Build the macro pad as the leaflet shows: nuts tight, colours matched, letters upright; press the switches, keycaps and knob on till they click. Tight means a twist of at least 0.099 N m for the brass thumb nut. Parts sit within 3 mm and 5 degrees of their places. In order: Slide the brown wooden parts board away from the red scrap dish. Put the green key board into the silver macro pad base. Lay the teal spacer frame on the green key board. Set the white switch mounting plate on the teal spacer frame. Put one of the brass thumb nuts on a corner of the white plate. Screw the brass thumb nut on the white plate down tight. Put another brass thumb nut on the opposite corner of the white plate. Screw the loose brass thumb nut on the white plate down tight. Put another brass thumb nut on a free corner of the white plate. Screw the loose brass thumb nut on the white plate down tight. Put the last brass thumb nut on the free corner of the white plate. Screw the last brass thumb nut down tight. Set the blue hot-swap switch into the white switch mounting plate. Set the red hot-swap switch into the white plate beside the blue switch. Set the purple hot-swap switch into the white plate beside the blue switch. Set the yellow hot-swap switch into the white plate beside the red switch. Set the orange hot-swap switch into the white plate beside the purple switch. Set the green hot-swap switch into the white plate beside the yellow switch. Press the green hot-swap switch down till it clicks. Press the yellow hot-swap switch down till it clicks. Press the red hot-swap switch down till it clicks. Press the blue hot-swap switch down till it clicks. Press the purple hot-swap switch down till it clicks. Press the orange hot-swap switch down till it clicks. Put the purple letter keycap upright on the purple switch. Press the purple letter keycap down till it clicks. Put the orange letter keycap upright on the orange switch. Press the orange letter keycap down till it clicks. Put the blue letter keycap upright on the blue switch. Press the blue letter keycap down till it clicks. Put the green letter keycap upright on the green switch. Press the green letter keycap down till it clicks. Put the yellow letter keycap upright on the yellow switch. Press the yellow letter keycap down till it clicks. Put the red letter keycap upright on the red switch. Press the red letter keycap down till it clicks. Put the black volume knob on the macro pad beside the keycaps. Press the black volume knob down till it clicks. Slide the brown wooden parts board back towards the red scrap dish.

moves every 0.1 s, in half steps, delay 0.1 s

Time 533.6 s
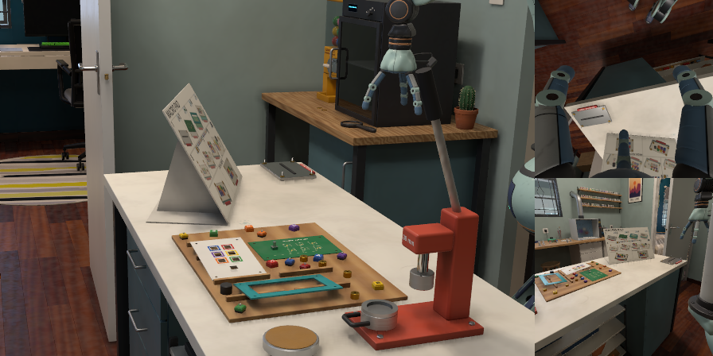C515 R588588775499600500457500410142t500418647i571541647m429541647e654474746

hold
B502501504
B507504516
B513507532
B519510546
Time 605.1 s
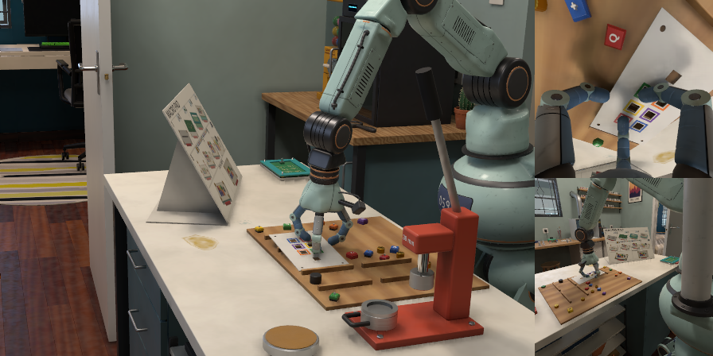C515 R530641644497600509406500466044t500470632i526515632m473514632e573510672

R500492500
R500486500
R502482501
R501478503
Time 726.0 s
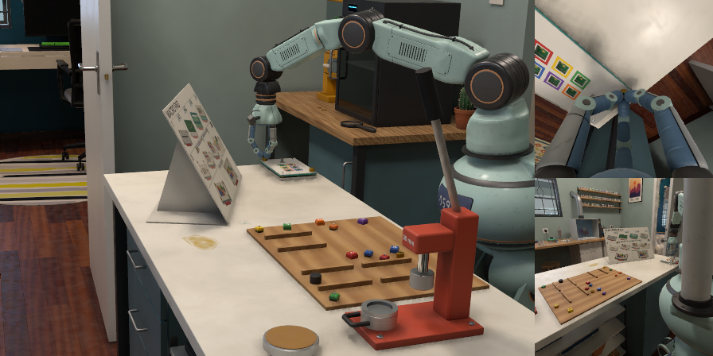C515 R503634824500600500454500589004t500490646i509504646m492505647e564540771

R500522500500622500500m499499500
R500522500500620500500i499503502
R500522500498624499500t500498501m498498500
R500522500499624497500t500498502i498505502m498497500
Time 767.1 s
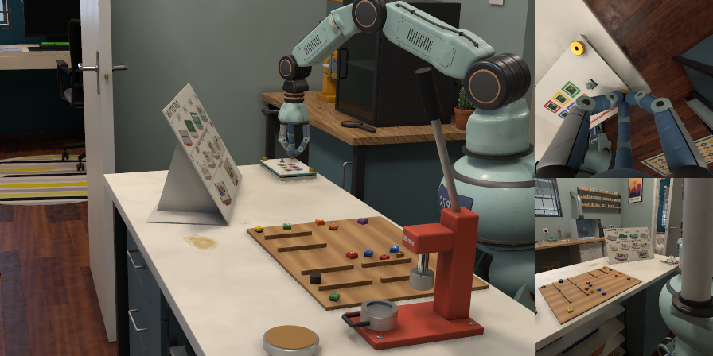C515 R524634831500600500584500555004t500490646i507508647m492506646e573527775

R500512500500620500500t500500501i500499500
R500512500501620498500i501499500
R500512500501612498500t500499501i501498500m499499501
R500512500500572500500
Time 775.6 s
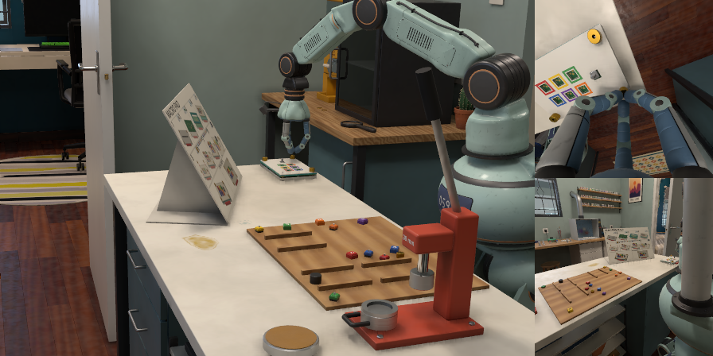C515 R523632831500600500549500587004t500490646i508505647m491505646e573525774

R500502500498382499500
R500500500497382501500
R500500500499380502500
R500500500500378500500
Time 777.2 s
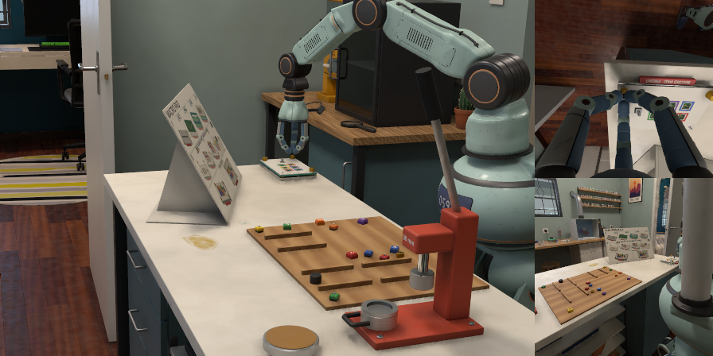C515 R523632831500600500495500400004t500490646i508505647m491505646e573525774

R500500500500430500500
R500502500500476500500
R500500500500496500500
R500500500
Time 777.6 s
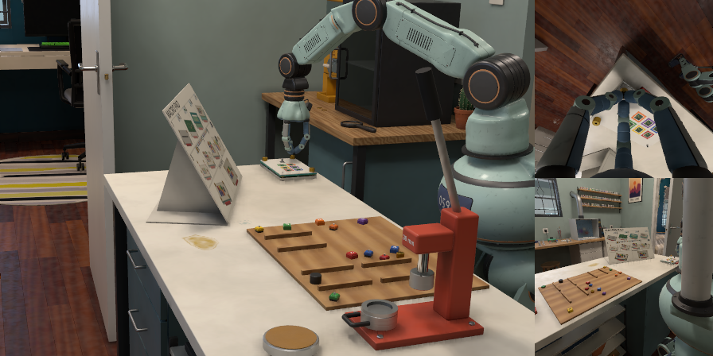C515 R523632831500600500547500412004t500490646i508505647m491505646e573525774

hold
R500502500
R500512500
R500520500500508500500
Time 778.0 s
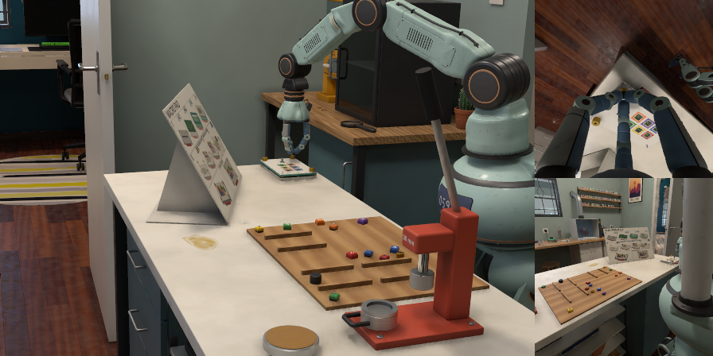C515 R523633831500600500547500412004t500490646i508505647m491505646e573526774

R500514500500550500500i501500500
R500510500500594500500
R500510500500616500500
R500510500500622500500i500502501m500499501
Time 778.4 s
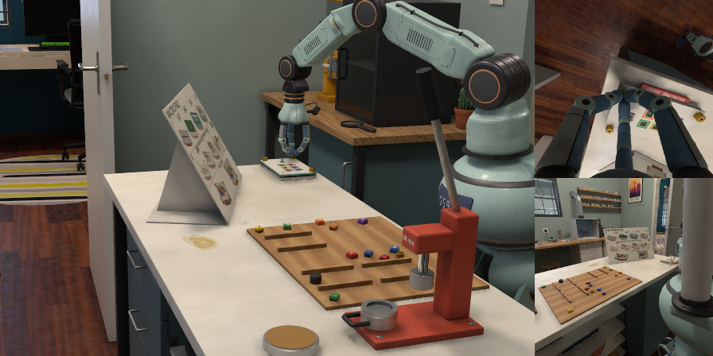C515 R524634831500600500502500400004t500490646i509504646m492506646e573527775

R499510502500622500500t500501500
R499510502500620500500
R500510500501622498500
R500510500501620498500i499503501m499499501
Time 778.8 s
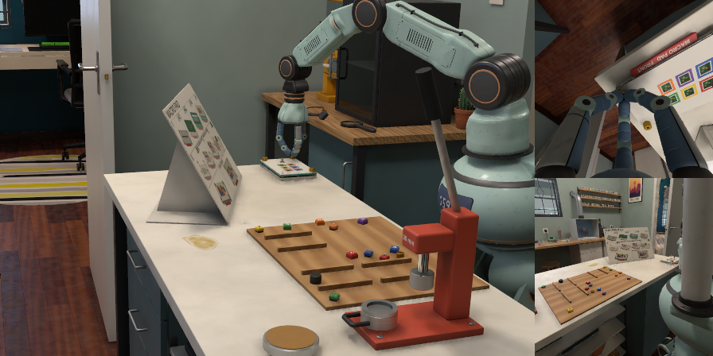C515 R523634831499600500423500436004t500490647i509504646m492505646e573527775

R500510500500622500500
R500510500500622500500
R502510501500622500500i499504501m498500501
R500510500500622500500
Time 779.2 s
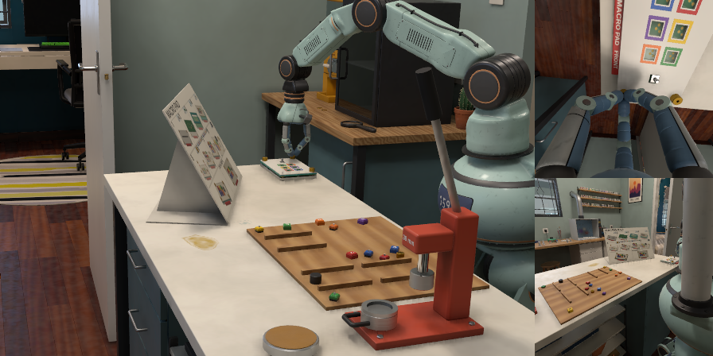C515 R523634831500600500402500520003t500490647i509503646m492505646e573526775

R500510500498622499500i499505501
R500510500498620499500
R502510501501620498500
R500510500501624498500
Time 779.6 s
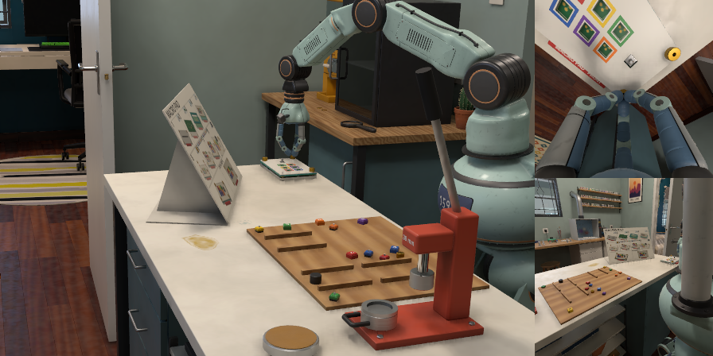C515 R523634831500600500454500589003t500490647i508504646m491504646e573527775

R500510500500622500500
R502510501500620500500
R501510498500620500500
R500510500500624500500i501498500
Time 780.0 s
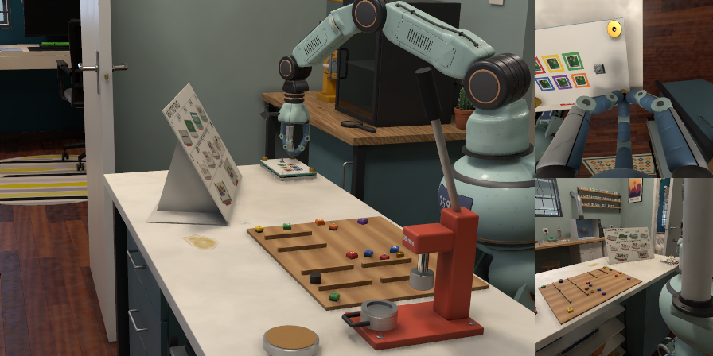C515 R523634831500600500541500591004t500490647i508508647m492505646e573527775

R500510500500624500500t500499500
R500510500500620500500i501497499
R498510499501620498500
R498510499501620498500m497499502
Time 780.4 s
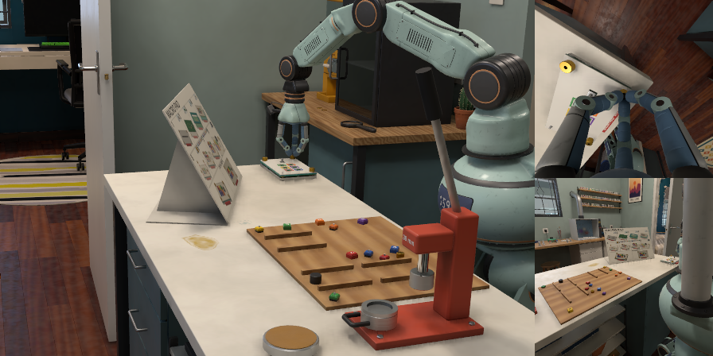C515 R524634831500600500597500523004t500490646i509506647m492505646e573527775

R497510501500620500500
R499510502500610500500i500498500
R499510502501570498500t500499501i499498500m496499502
hold
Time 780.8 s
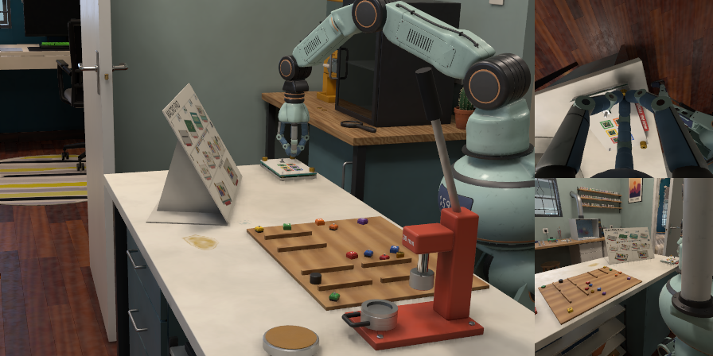C515 R524634831500600500583500445004t500490646i509505646m492506646e573527775

Rt500500501m496498502
Rm495498502
R500508500
R500498500
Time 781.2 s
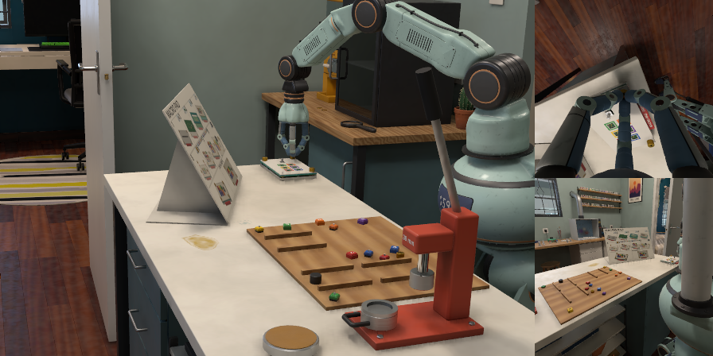C515 R524634831500600500580500441004t500490647i509505647m492506647e573527775

R499486502500492500500m495498502
R499486502500452500500t500500499m498499500
R500494500499406502500i500501500m502501499
R501500498499386502500m503501498
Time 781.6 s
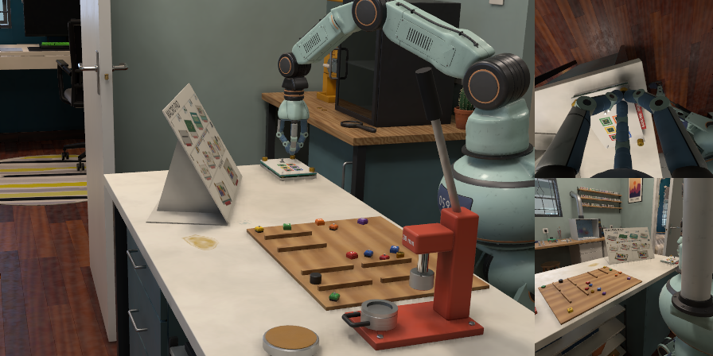C515 R523632831500600500593500462005t500490647i508504646m488504648e573526774

R500500500500380500500m503501499
R500500500500380500500
R500500500499380502500
R500500500499380502500
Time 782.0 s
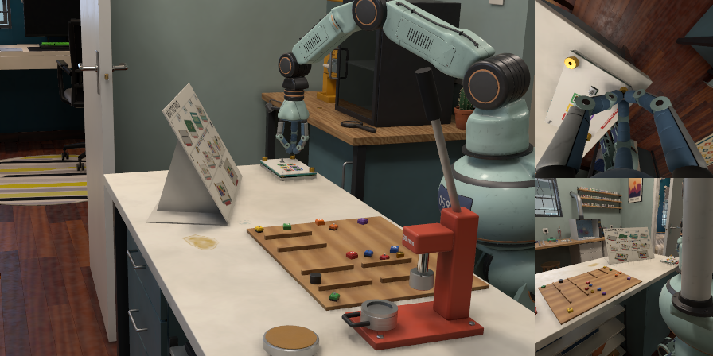C515 R523632831500600500588500548004t500490646i508505647m491505647e573525774

R500500500500380500500
R500500500500380500500
R500500500498380499500
R500502500498380499500
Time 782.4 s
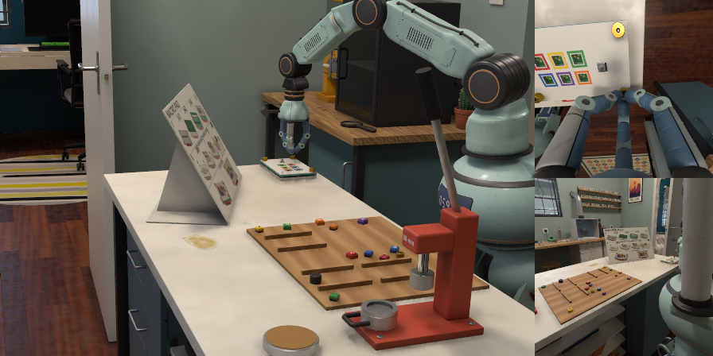C515 R523632831500600500516500599004t500490646i508505647m491505647e573525774

R500502500500380500500
R500500500499378502500
R500500500497382501500
R500500500500382500500
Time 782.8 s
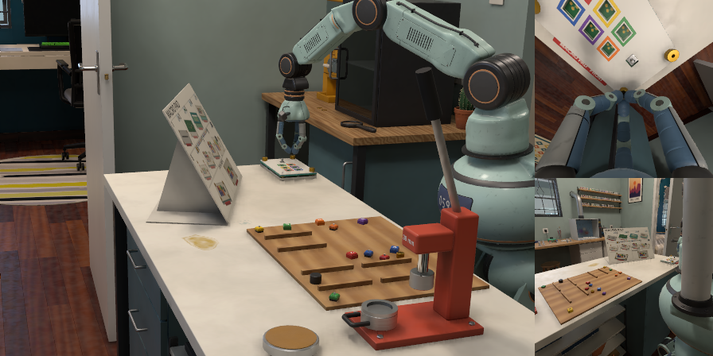C515 R523632831500600500433500574004t500490646i508505647m491505647e573525774

R500500500500380500500
R500500500500380500500
R500502500500380500500
R500500500500380500500
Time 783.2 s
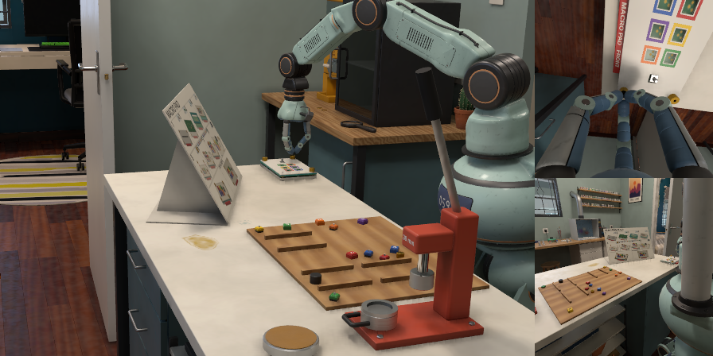C515 R523632831500600500400500493004t500490646i508505647m491505647e573525774

R500500500498382499500
R500500500498380499500
R500502500500380500500
R500500500499378502500
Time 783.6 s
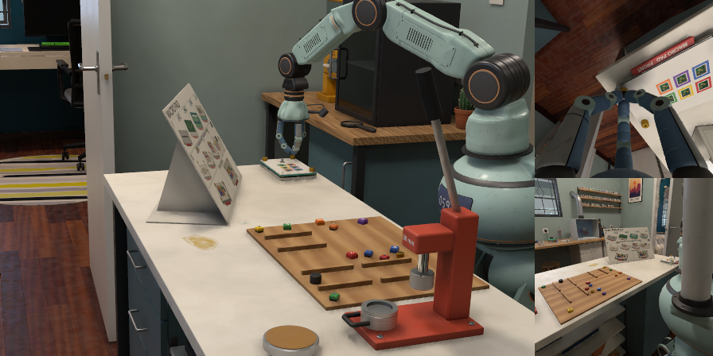C515 R523632831500600500443500418004t500490646i508505647m491505647e573526774

R500500500499380502500
R500500500500380500500
R500500500500386500500
R500500500500432500500
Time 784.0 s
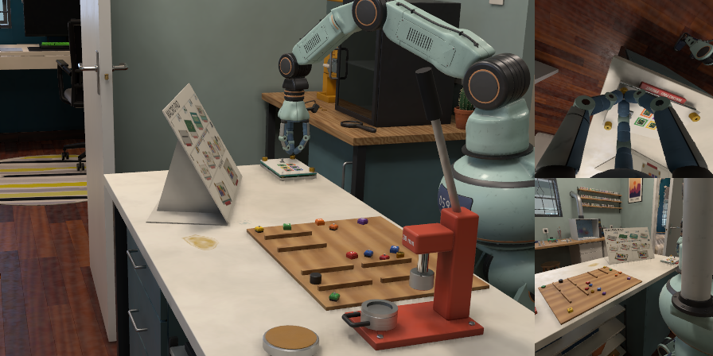C515 R523632831500600500528500404004t500490646i508505647m491505647e573526774

R500502500500474500500
R500500500
hold
R500502500
R500512500
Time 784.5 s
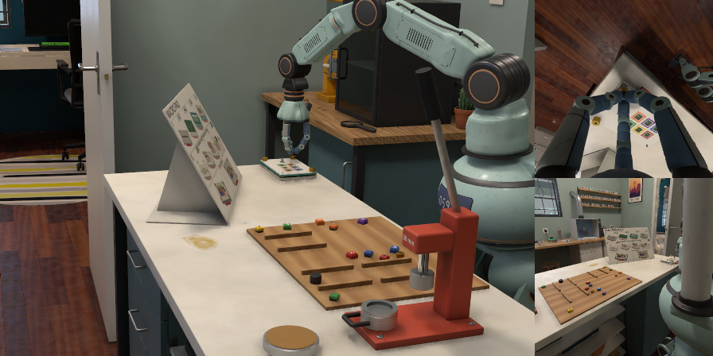C515 R523632831500600500547500412004t500490646i508505647m491505647e573526774

R500520500500508500500
R500514500500550500500
R500510500500594500500
R500510500500618500500
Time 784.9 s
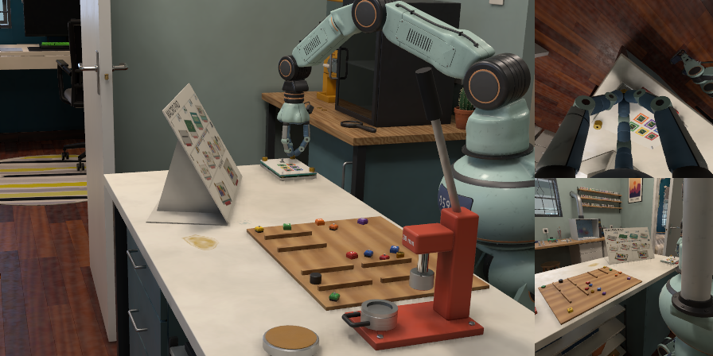C515 R523634831500600500534500406004t500490646i509504646m492505646e573527775

R500510500501622498500
R500510500501622498500
R500510500500622500500
R502510501500620500500i500502501m499500501
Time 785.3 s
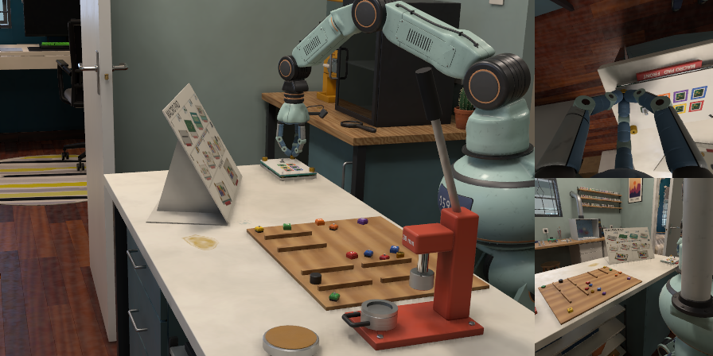C515 R523634831500600500448500415004t500490646i509504646m492505646e573527775

R502510501500624500500
R500510500501622498500t500501501
R500510500501622498500
R500510500500622500500i499503501
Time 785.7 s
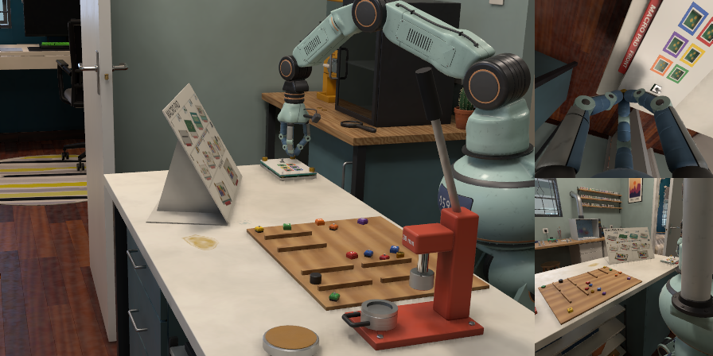C515 R523634831500600500401500487004t500490647i509504646m492505646e573527775

R500510500500622500500m498501501
R500510500500620500500
R500510500500622500500t500500499
R502510501500622500500i500503501
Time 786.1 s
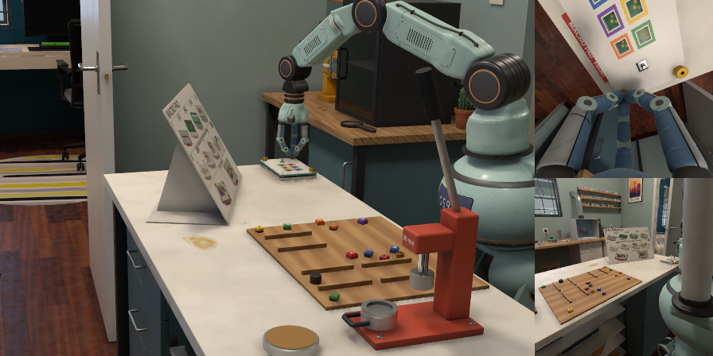C515 R523634831500600500428500569003t500491647i508504646m491505647e573526775

R501510503500620500500
R500510500500620500500
R500510500500618500500
R500510500500620500500i501504502
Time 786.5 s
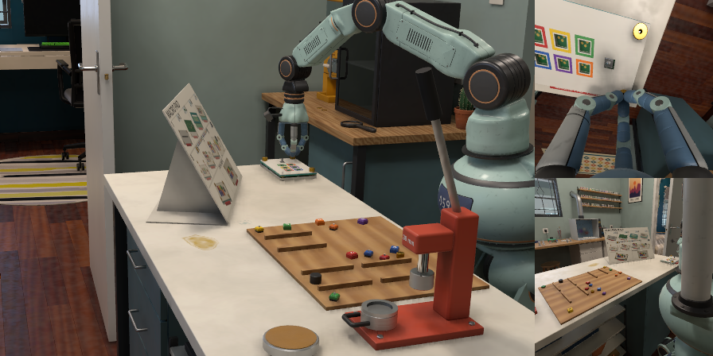C515 R523634831500600500510500600003t500490646i508504646m491505646e573527775

R502510501500622500500
R502510501500622500500t500499500
R500510500500618500500m500500501
R500510500500622500500i502504502
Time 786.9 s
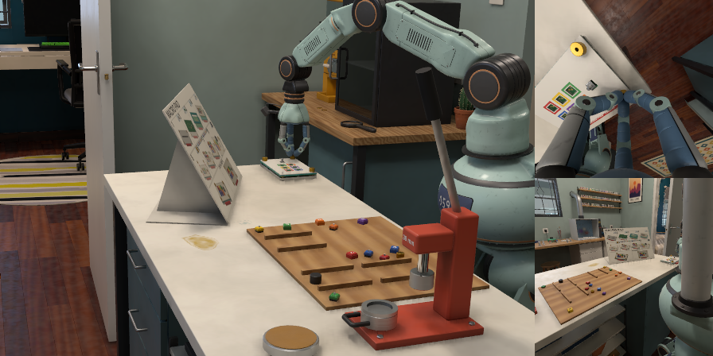C515 R523634831499600500584500555003t500490646i508504646m491505647e573526775

R501510498498622499500
R500510500498624499500
R500510500501614498500
R501512498501574498500i502505501
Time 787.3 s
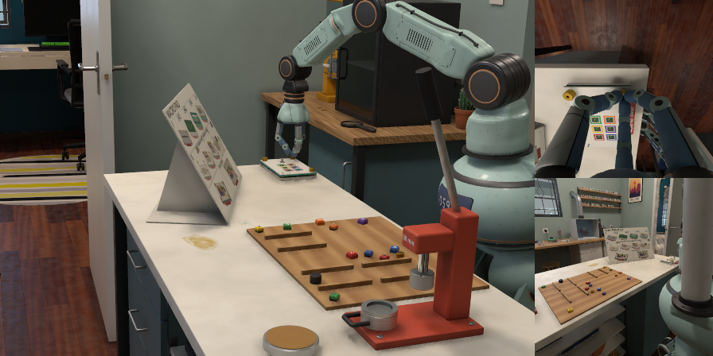C515 R523634831500600500595500469004t500489646i508504647m492507647e573527775

Rm498497500
Rm497497500
Rt500501500i500499499m496496501
R499506502i499497499
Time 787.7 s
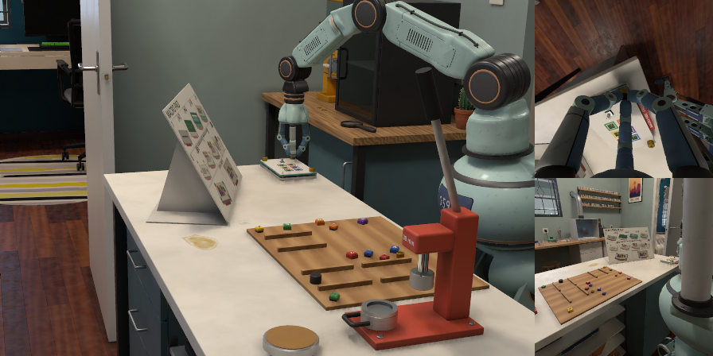C515 R524635831500600500580500441006t500489646i510509648m493507646e573527775

R499496502t500502499i496495497m500496499
R499486502500492500500t500505498i492493496m505494497
R500486500500452500500t500505497i491494495m507495495
R500492500500406500500t500499501i502501501m499501501
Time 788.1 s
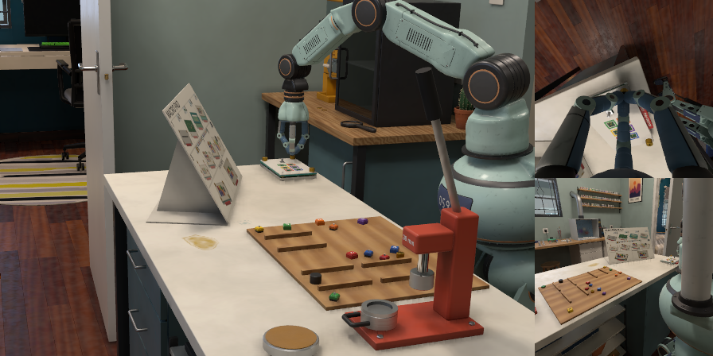C515 R523633831500600500584500446000t500492645i507504645m493503645e573526775

R500498500499384502500
R500502500499382502500
R500502500500380500500
R500500500500380500500
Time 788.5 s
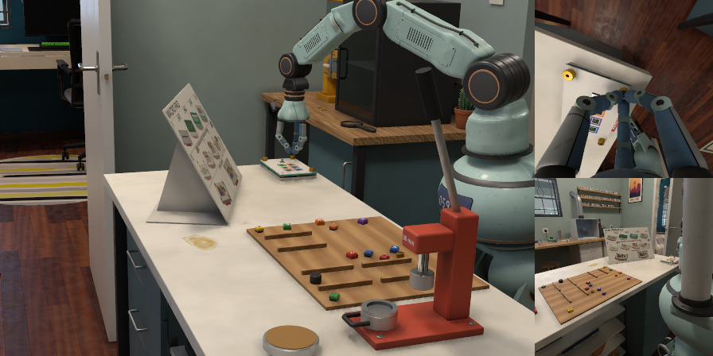C515 R523632831500600500596500528003t500490647i509505646m492504646e573525774

R500500500500380500500
R500500500500380500500
R500502500498378499500
R500502500498380499500
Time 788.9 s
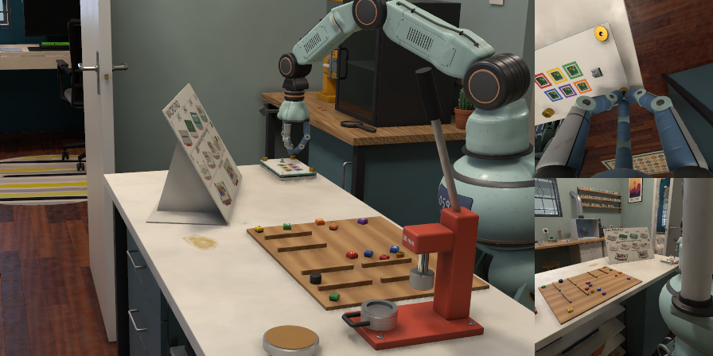C515 R523632831500600501538500592003t500490647i509505646m492504646e573525774

R500502500497380501500
R500502500499390502500
R502510501500430500500
R500520500500484500500
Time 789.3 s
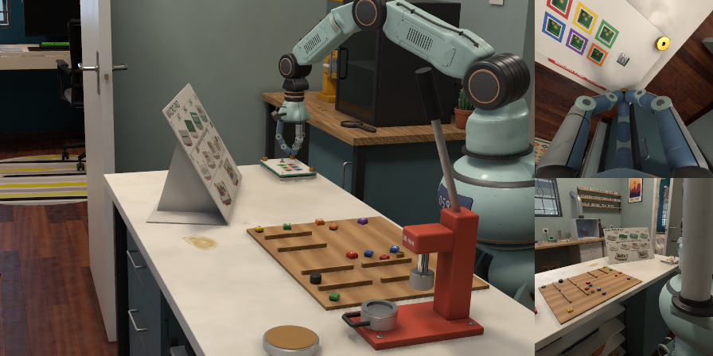C515 R523633831500600500458500591003t500490647i509505646m492504646e573526774

R500522500500546500500
R500520500500594500500
R500522500500616500500
R500520500498622499500m498500501
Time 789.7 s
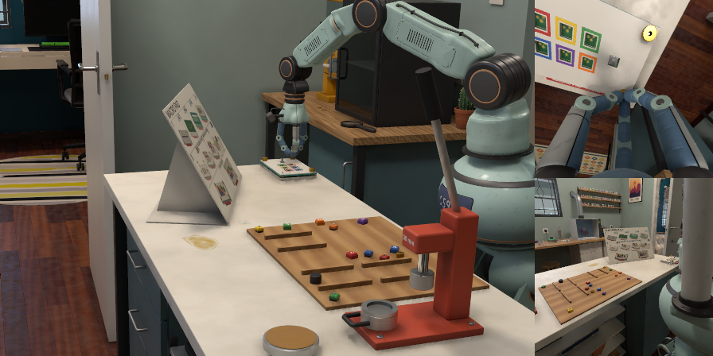C515 R524634831499600500497500600003t500491646i509503646m493506646e573527775

R498520499498624499500t500499501i499503502
R498520499501624498500i499504502m497498502
R500520500501622498500t500497502i498504502m496497502
R500520500500626500500t500496502i499506502
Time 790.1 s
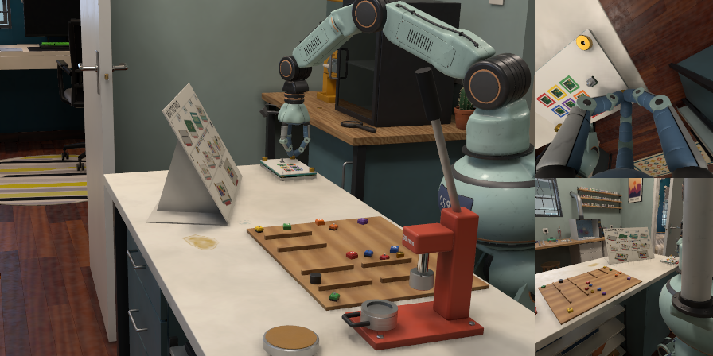C515 R523634831500600501577500564003t500492645i509502646m493508646e573527775

R501522498500622500500m497495501
R500522500498624499500t500495502i499505501
R498520499498622499500t500495503
R498520499499612497500i498504500
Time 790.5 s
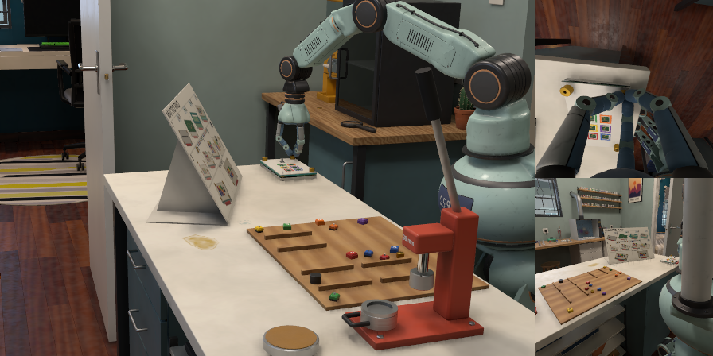C515 R524635831499600500598501479004t500492645i509506648m495510646e573527775

R500520500501572498500t500494503m494493501
Rt500493504i497501499
R501520503498506499500
Rt500492504i497498498m493492501
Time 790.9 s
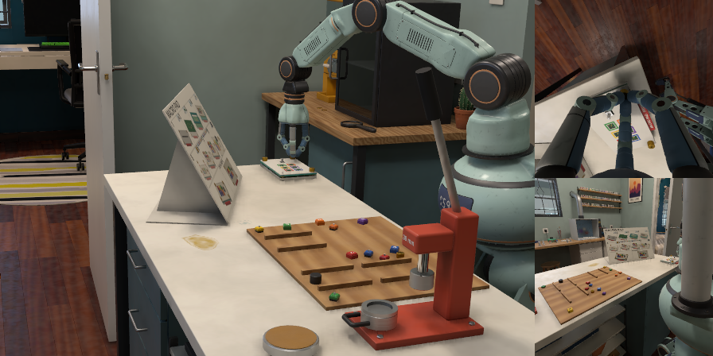C515 R523635831499600501581501441004t500493645i509509648m491505647e572527775

Ri497497498
R502516501t500485505i502499498m494499500
R502500501t500483505i503499498m499505499
R502486501501494498500t500487505i498495498m505505499
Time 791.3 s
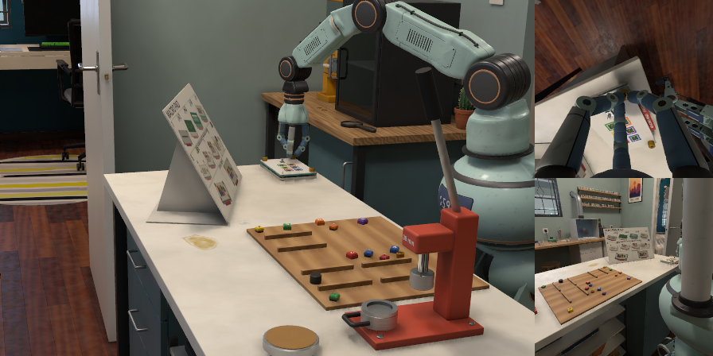C515 R523635830500600500581500441008t500492645i510509647m485500647e573527775

R501484503500452500500t500496502i498496500
R500490500500406500500t500508499i498497501m505501500
R500498500500386500500t500509497
R500502500498380499500t500507498
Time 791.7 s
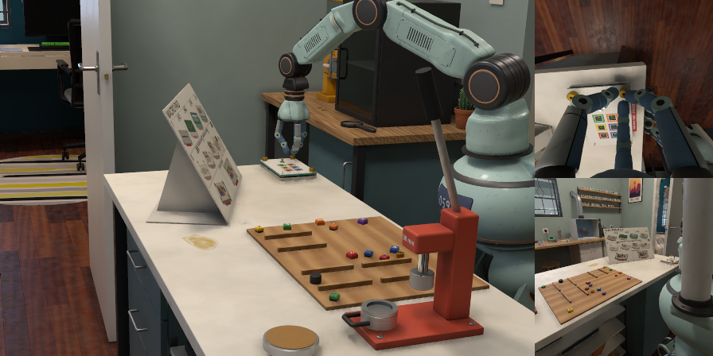C515 R523632831500600500599500483008t500484649i509505646m490505647e573525774

R500502500498380499500
R500500500499382502500
R500500500499382502500
R500500500500380500500
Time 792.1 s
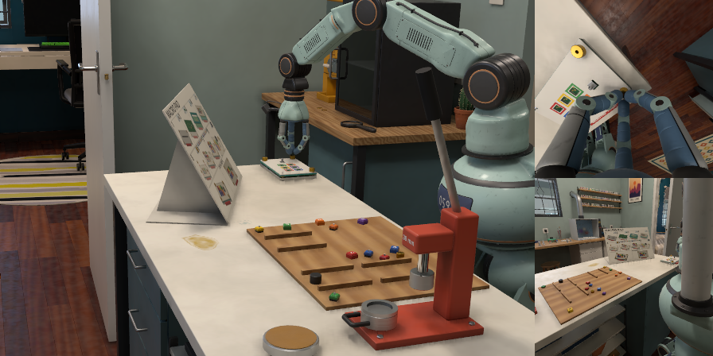C515 R523632831500600500574500567004t500489647i508505647m491505647e573525774

R500502500500380500500
R500502500498380499500
R502502501498380499500
R500502500499390502500
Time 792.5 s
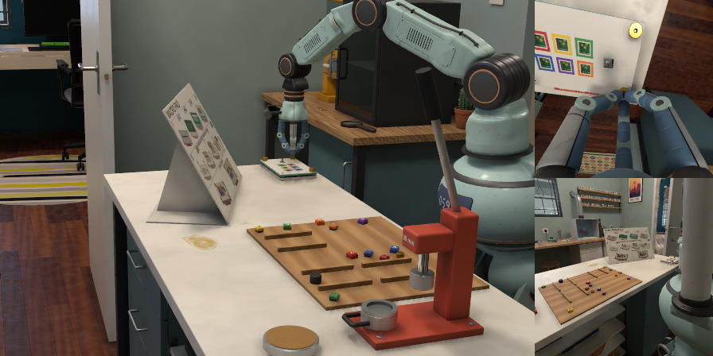C515 R523633831500600500494500600004t500489647i508505647m491505647e573526774

R500510500499430502500
R500520500500482500500
R500524500501546498500
R500526500500594500500t500501499
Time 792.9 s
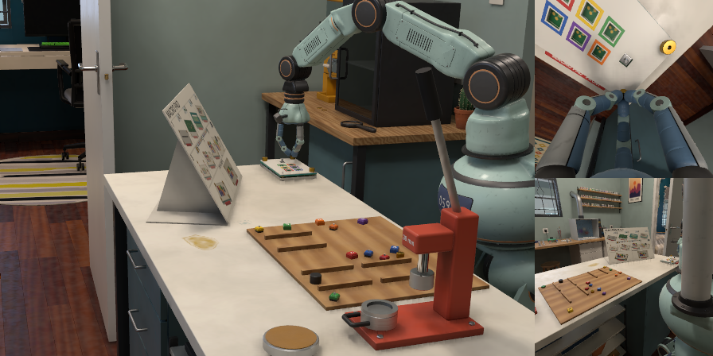C515 R523634831500600500459500591004t500489647i508504646m491505646e573527775

R501528498500616500500
R501526498498624499500i500503501
R500526500498622499500i499505501
R500526500498622499500t500498501i498505501m498496500
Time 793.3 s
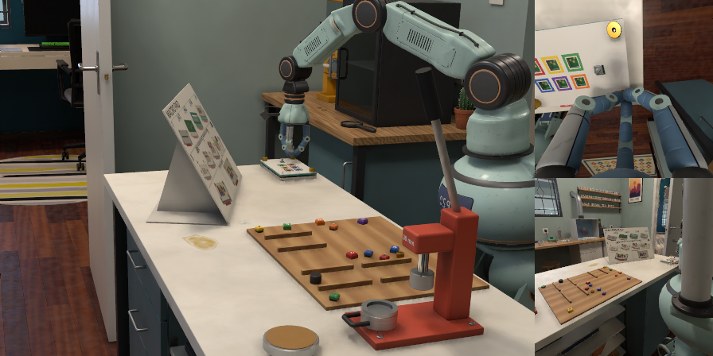C515 R523635831499600500542500591003t500492645i510501645m494509646e573527775

R500526500499622497500t500501500i494501499m502493498
R500526500499620497500t500504499i490498496m505490496
R501524498501622498500t500506497i487497493m508487493
R501524498500624500500t500506497m508486493
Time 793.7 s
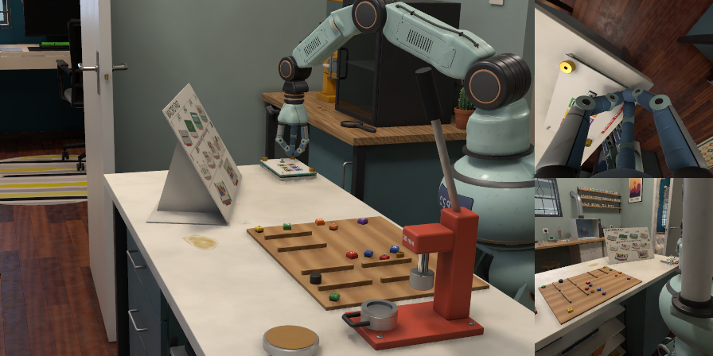C515 R523635831499600500597500525003t500493644i510500645m497512645e572527775

R501524498498624499500
R501522498498616499500t500506498i486498494
R501522498499572497500t500507497i484497492m505483493
R502522497499526497500i483497491m504483493
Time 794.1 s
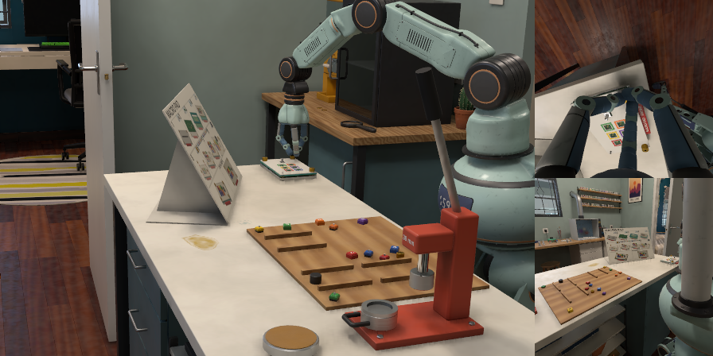C515 R523635831499600501583502445004t500495643i511499645m503513643e573527775

Ri483498492
R504522498497502498500m503484494
hold
hold
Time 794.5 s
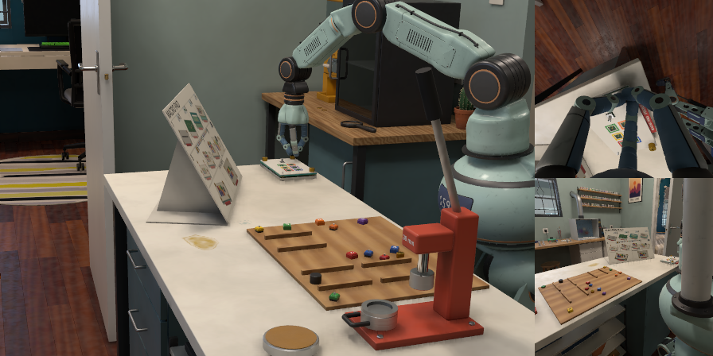C515 R523635831499600501581502441004t500495643i511499645m504513643e572527775

Rt500505498i484498493m503486494
Rt500501500i489501496m499488497
Rt500492503i499506500m489494501
Rt500486504i506510502m482498504
Rt500485504i507511502m479499504
Rt500483506i508510503m478499505
R500518500t500481507i504506501m483500503
